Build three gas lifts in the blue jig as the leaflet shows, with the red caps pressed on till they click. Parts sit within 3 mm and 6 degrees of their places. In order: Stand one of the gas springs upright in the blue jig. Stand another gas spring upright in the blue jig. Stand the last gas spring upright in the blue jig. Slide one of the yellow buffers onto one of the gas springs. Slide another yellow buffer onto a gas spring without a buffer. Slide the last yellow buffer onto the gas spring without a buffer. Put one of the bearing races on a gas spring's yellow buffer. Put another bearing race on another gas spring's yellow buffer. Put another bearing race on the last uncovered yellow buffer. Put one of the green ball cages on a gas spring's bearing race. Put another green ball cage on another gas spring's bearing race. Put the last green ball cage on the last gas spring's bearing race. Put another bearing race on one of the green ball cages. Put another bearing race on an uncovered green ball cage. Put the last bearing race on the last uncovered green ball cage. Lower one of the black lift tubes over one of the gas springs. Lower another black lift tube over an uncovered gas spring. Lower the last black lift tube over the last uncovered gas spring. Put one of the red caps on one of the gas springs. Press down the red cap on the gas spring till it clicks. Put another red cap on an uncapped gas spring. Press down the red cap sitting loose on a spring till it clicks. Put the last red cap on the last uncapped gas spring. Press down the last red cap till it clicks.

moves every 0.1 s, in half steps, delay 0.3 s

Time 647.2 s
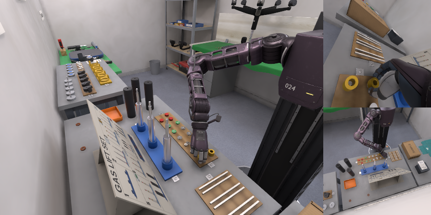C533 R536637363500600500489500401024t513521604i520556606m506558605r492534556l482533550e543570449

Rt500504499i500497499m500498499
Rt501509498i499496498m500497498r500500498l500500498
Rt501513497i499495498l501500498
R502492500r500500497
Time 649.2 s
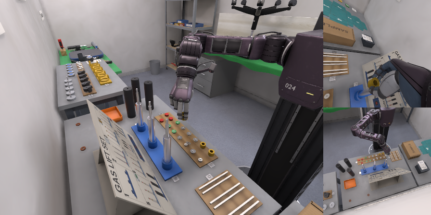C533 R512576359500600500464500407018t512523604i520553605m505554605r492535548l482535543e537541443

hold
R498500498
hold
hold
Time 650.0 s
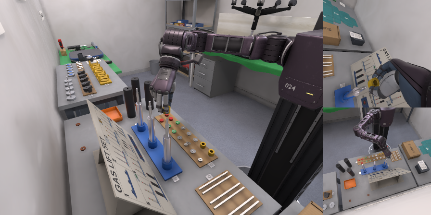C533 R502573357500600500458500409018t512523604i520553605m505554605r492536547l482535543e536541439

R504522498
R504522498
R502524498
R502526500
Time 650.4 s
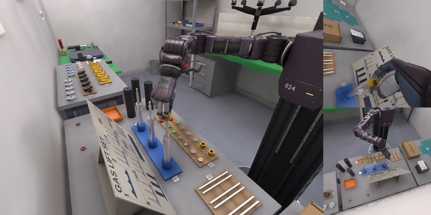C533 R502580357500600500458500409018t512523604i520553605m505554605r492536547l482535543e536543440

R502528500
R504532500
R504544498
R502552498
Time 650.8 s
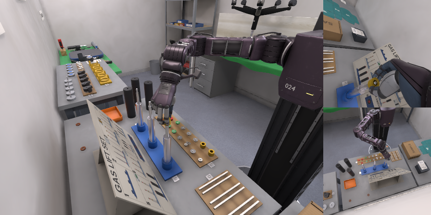C533 R502585357500600500458500409018t512523604i520553605m505554605r492536547l482535543e536546440

R502550498
R502538500t501509498i499495499m500496499
R504520500t500503500i500498500m500499500
R504508500t500499500i500501500m500501500
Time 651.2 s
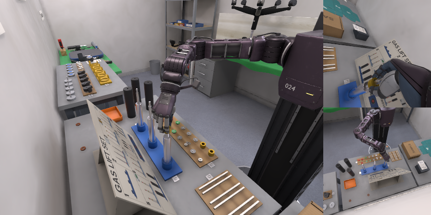C533 R502594357500600500458500409018t512523604i520553605m505554605r492536547l482535543e536550440

R502500498t500497500i500503500m500503500
Rt500495500i500505500m500505500
Rt501492500i500510500m500508500r500500503l500500501
Rt501495500i500508500r500499503l500498505
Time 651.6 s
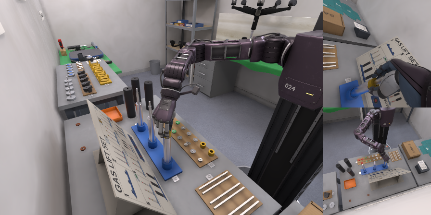C533 R502597357500600500458500409022t512521605i520554606m505556605r492536547l482535543e536552440

Rt500498500r500499506l500499504
Ri500501500l500499502
Rt500501500l500500501
R504498500r500500502l500500501
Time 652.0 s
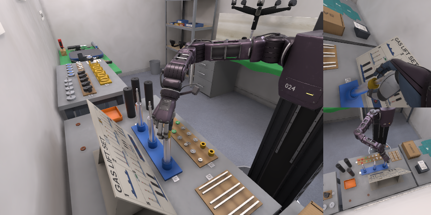C533 R502597357500600500458500409036t513515605i520563606m505563605r492535551l482533547e536552440

Rr500500502
Rl501500501
Rl501500502
hold
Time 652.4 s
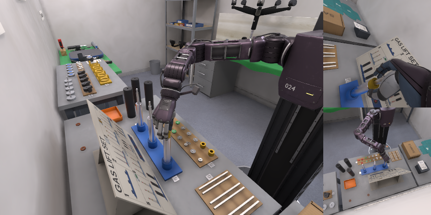C533 R502597357500600500458500409035t513516605i520563606m505564605r492534555l482533548e536552440

hold
R502474500r500499500
R502446500
R504414498e498458502
R510398500
R544412510500494500500
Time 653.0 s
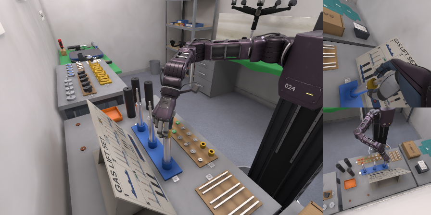C533 R502591357500600500458500409035t513516605i520563606m505564605r492534555l482533550e536550440

R579446521500488500500
R597500529500482500500
R597546527500480500500
R585580523502478498500e517528543
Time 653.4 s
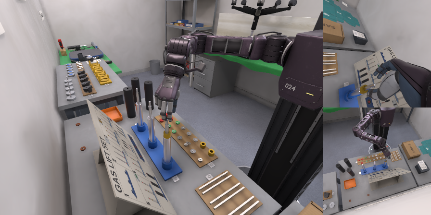C533 R509576359500600500462500408035t513516605i520563606m505564605r492533555l482533550e537542444

R575594519502480498500
R567600518500480498500
R565604518500482498500
R563602516500482500500
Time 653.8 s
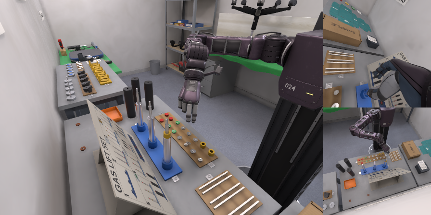C533 R528592365499600500477500403035t513516605i520563606m505564605r492533555l482533550e540547453

R561604516500482500500
R559600516500482500500
R554590514500484500500
R542568511500488500500
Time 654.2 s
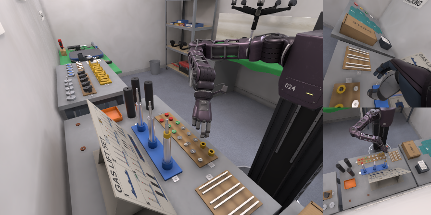C533 R539611368500600500488500401035t513516605i520563606m505564605r492533555l482533550e543557457

R530546507500490500500e504514500
R516524503
hold
hold
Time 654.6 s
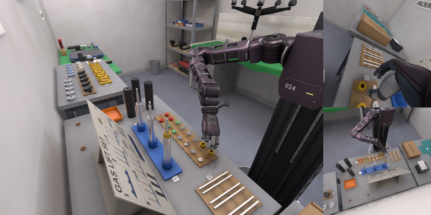C533 R548625371500600500497500400035t513516605i520563606m505564605r492533555l482533550e545563458

hold
hold
hold
R500500498
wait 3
R502522498
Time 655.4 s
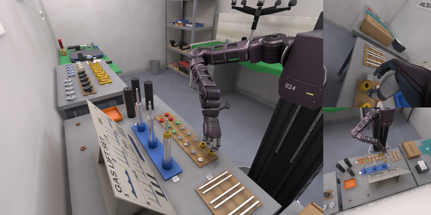C533 R548626371500600500498500400035t513516605i520563606m505564605r492533555l482533550e545564457

R504544498
R504550498
R502540498500502500500t500505500i500494500m501495500
R502524498
R502510498t500505500i500493500m500495500
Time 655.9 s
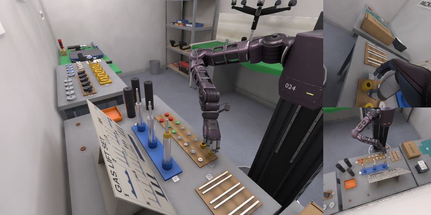C533 R548633370500600500498500400035t513516605i520563606m505564605r492533555l482533550e545567456

R502502498t500505500i500493500m500495500
Rt500505500i500493500m500495500
Rt500502500m500495500
Rt500500499i500498499m500494500
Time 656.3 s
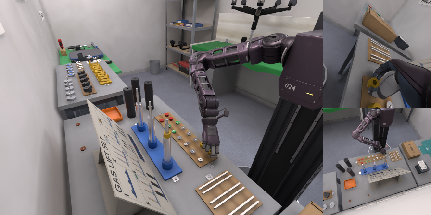C533 R548636370500600500497500400023t513521605i520556606m505558605r492533555l482533550e546569456

Rm500497500
Rt501508498i499494498m500499499
Rt501514497i499493498m500498498r500500498l500500498
R502492500
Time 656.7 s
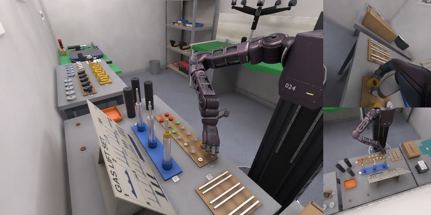C533 R548636370500600500497500400021t512520605i520553606m505553606r492533555l482533550e546569456

R502476500t501512498r500500497
R496456500t501511498i499493499m500496499l500500498
R488436502500504500500r500500498
R472422505500510500500
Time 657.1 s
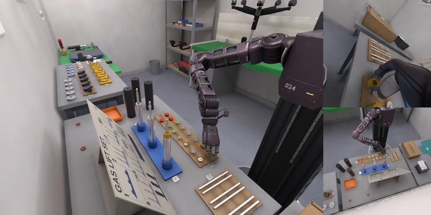C533 R548635370500600500497500400019t512522604i520553606m506554605r492533553l482533548e546568456

R452414510500516500500i498492497m499495498r500500498l501501498
R435412514500518500500t502511497r500500498
R427414518500520500500t502512497r500500498
R425418517500522500500r500501498l500500498
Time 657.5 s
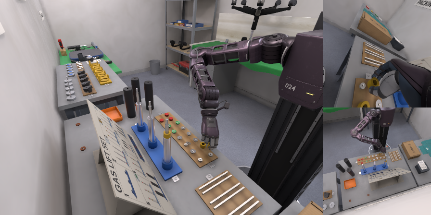C533 R543620372500600500491500400018t512522605i521553606m506554605r492533551l482534546e546560460

R425418517500524500500i499492498
R425418517500524500500t501513497e500464504
R425418517502524500500r500501499l500501499e498462502
R425418517502524500500
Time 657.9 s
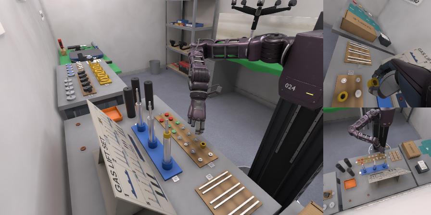C533 R529605375500600500478500402018t512522605i520553606m505553605r492534549l482534544e546553463

R423418517500524502500
R421422517500524502500t501514496i498491497r499501499
R419426519500524500500m500495498
R417436519500524500500
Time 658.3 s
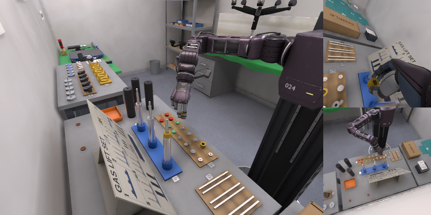C533 R511586379500600500460500408018t512522605i521553606m505553605r492535548l482535543e546546462

R415448519500522502500
R427468518502520502500
R444484512502514502500
R466496507500508502500
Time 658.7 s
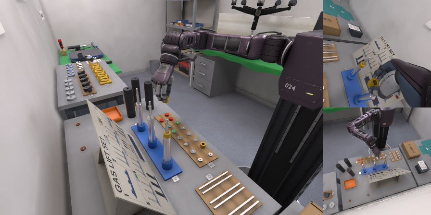C533 R494573383501600499445500416018t512522605i520552606m505553605r491536547l482535543e543542457

R486500502500504502500
R500500500
hold
hold
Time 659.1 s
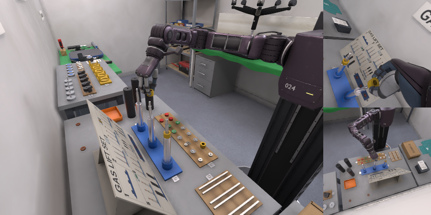C533 R486571385500600500440500420018t512522605i520552606m505553605r491536547l482535543e541541454

hold
hold
hold
R504498500
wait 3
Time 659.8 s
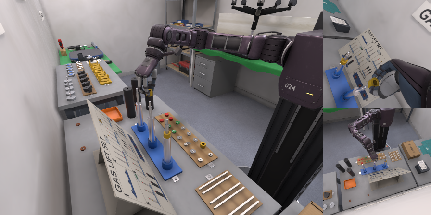C533 R486572385500600500440500420018t512522605i520552606m505553605r491536547l482535543e541541454

R500518498496500498500
R500536498494500496500
R500538500496500496500
R500528500498500498500
R502522498498500498500e502504502
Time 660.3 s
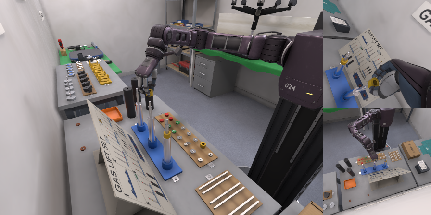C533 R486574385501600498440499420018t512522605i520552606m505553605r491536547l482535543e541543455

R504522498e502502504
R504522498
R502524498
R502528498
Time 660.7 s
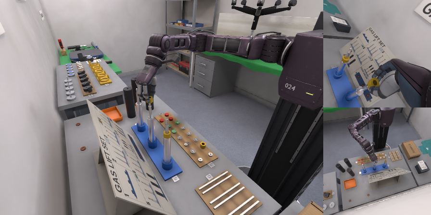C533 R486580385503600497440499420018t512522605i520552606m505553605r491536547l482535543e542544455

R502532498
R502542500
R502552500
R502550500t503514496
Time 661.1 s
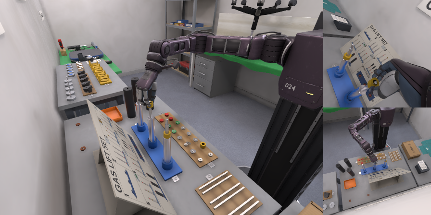C533 R486586385503600496440499420018t512522605i520552606m505553605r491536547l482535543e542546455

R504538498t502511498i499493498m500496499
R504520498t501504499i499498499m500499499
R504508498t499499500i500501500m500501500
Rt499497500i500503500m500503500
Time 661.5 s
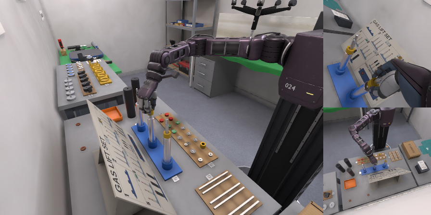C533 R486595385503600496440499420018t512522605i520552606m505553605r491536547l482535543e542550456

Rt500495500i500505500m500505500
Rt500491499i500512499m500510500r500500503l500498502
Rt501495499i499509499m500507500r500499503l500498505
Rt501498500i499505500r500500504l500499503
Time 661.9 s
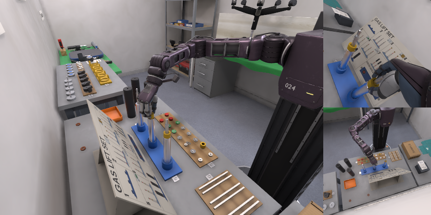C533 R486597385503600497440499420023t512520605i521555606m505555605r491536547l482535543e542551455

Rr500500503l500500502
R502486498i500499500r500500503l500500501
R502462498t500501500
R502430500l500500501
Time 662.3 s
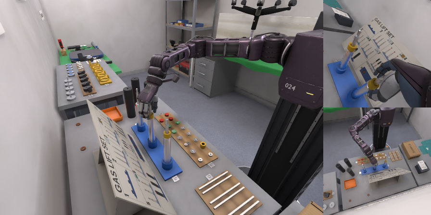C533 R486597385503600496440499420037t512514604i520564605m505563605r491535551l482533546e542551455

R502404500r500500502l501500501
R526414497500496500500l501500501
R570458492502488502500l501500501e519478531
R600508493502482502500r500499501l500500501e526494547
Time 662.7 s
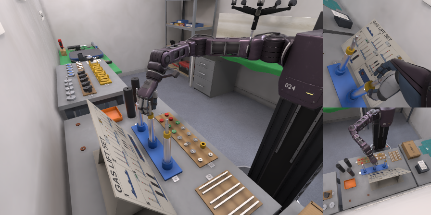C533 R486585385503600496440499420035t513515604i520563605m505563605r491535553l482533548e542547455

R606542494502480502500l500500501
R600566491502480500500l500500501
R594580491500478500500
R588586491500478500500
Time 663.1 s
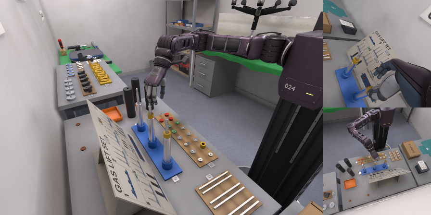C533 R502583384501600498448499414035t513515604i520563605m505563605r491534555l482533549e546545463

R584590493502478500500
R582592493502480500500
R580592493500480500500
R578590493500480500500
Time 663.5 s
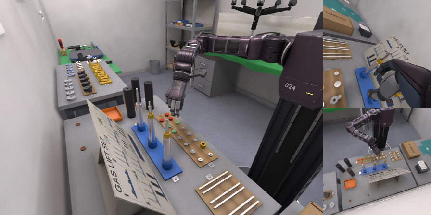C533 R520600383501600499462499408035t513515604i520563605m505563605r491534555l482533550e549551468

R576588495502480500500
R564572494502484502500e500526494
R548554496500488502500
R528532497500492500500
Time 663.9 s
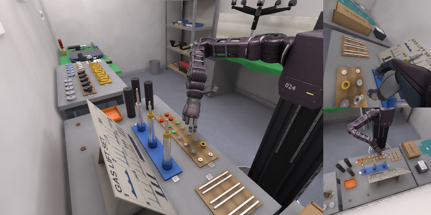C533 R533617382500600499473500404035t513515604i520563605m505563605r491534555l482533550e551558468

hold
hold
hold
hold
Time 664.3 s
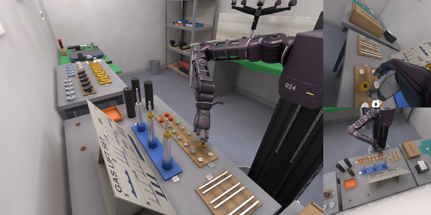C533 R542626381500600500481500402035t513515604i520563605m505563605r491534555l482533550e551560467

hold
hold
R500500498
hold
R500500498
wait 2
R502522498
R504544498
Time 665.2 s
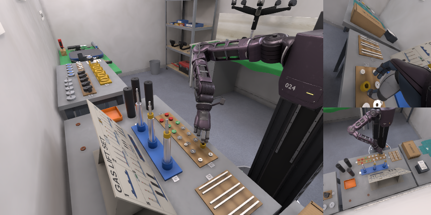C533 R541626381500600500481500402035t513515604i520563605m505563605r491534555l482533550e551560467

R504550498500502500500
R502540498t500505500i500495500m500495500
R502524500
R502510500t500505500i500495500m500495500
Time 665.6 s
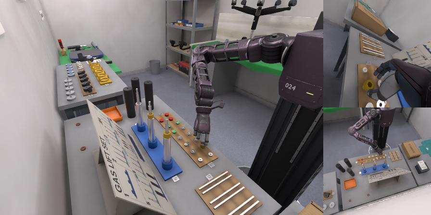C533 R542634381500600500480500402035t513515604i520563605m505563605r491534555l482533550e551564465

R502502498t500504500i500495500m500495500
Rt500504500i500495500m500495500
Rt500504500i500495500m500495500
Rt500502500i500495500m500495500
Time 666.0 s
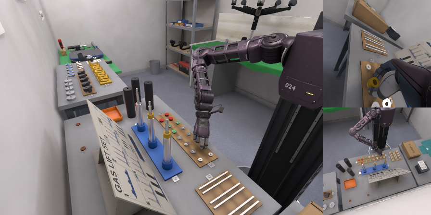C533 R542637381500600500480500402023t513521605i520556605m505556605r491534555l482533550e551565465

Ri500499499m500499499
Rt500508498i499498499m500498499r500500499
Rt501513497i499496499m500497498r500500497l500500498
R502492500t501513496i499495499m500495498l501500498
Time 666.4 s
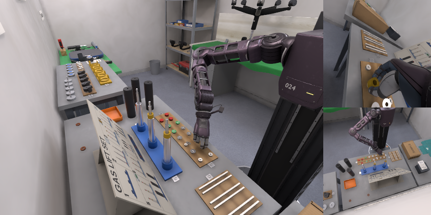C533 R542636381500600500480500402020t513521605i520554605m505554605r491534555l482533550e551566465

R502476500t501513497i499493498m500494498
R496456502t501512497i499492498m500493498r500500498l501501498
R488438504500504500500r500500498
R472424511500508500500i499493498r500500498l500500498
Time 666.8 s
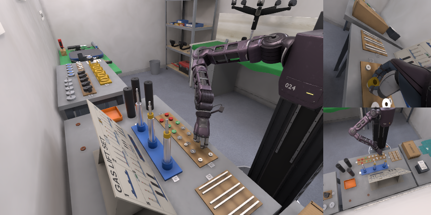C533 R542635381500600500480500402018t513524604i520554606m505554605r492534553l482533548e551565465

R451416522502514500500
R437416528500518500500r500500498l500500498
R431420532500520500500
R427422533500520500500
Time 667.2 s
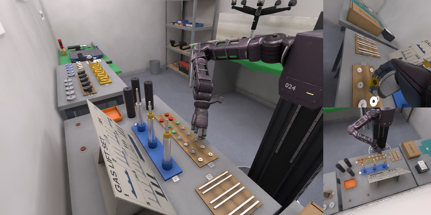C533 R536620384500600500475500403018t513523605i520553605m505553605r492534551l482534546e552557469

R425422533500522500500r500501498l500501498
R425422531500522500500
R425424531502522500500
R425426533502522500500
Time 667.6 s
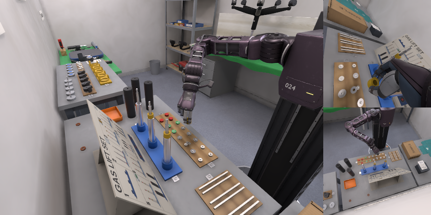C533 R521604391500600500461500408018t513523605i520553605m505553605r492534549l482534544e555551473

R421428535500522502500
R417432537500522502500r500501499
R417440537500522500500
R413446539502522500500
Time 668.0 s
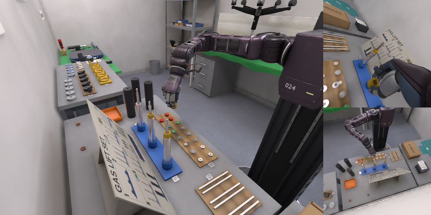C533 R503587399500600500446500416018t513523605i520553605m505553605r492535548l482535543e554547473

R409450541502522502500
R409456541500522502500
R413464539500520502500
R429474532502516502500e475478463
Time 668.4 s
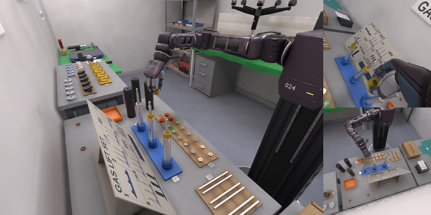C533 R487578406501600500435500424018t513523605i520553605m505553605r492535547l482535543e550545468

R449482524502512502500e481478471
R469488515502508502500
hold
hold
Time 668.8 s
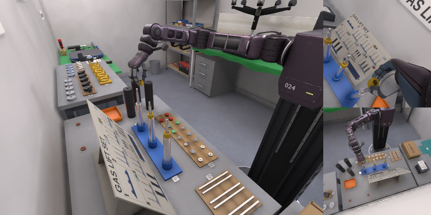C533 R471572413500600500426500432018t513523605i520553605m505553605r492535547l482535543e545541461

R502500498
hold
R502502498
R500518498
R498534498
